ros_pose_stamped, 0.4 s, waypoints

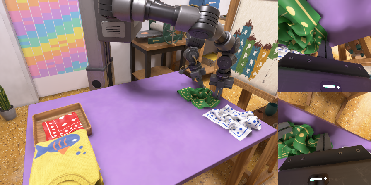R 607 -164 814, 0 0 -100, 95 -30 0, 2. L 537 -83 821, 43 -13 -89, 29 96 0, 2. Base. Camera 313 -1035 1335, -14 84 -52, 99 16 0
right_pose: {position: {x: 0.6070, y: -0.1643, z: 0.8136}, orientation: {x: -0.806, y: -0.592, z: -0.002, w: 0.000}}
right_gripper: {position: 0.0024}
left_pose: {position: {x: 0.5366, y: -0.0833, z: 0.8212}, orientation: {x: 0.144, y: 0.962, z: -0.034, w: 0.230}}
left_gripper: {position: 0.0022}
base: {forward: 0.0000, left: 0.0000, turn_left: 0.000}

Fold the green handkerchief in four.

right_pose: {position: {x: 0.6029, y: -0.1676, z: 0.8410}, orientation: {x: -0.823, y: -0.568, z: 0.002, w: 0.000}}
right_gripper: {position: 0.0000}
left_pose: {position: {x: 0.5294, y: -0.0794, z: 0.8491}, orientation: {x: 0.163, y: 0.961, z: -0.038, w: 0.220}}
left_gripper: {position: 0.0000}
